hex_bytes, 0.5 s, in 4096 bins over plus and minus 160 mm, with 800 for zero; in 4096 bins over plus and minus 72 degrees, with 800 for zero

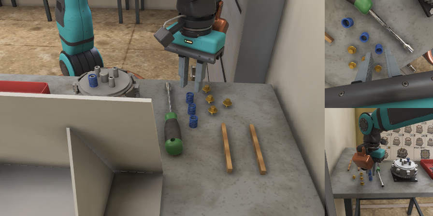R 63 341 533, 0 100 0, -84 0 55, 25. Camera 391, 0 61 79, 100 0 0

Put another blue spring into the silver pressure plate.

8047FB91D800800800C65
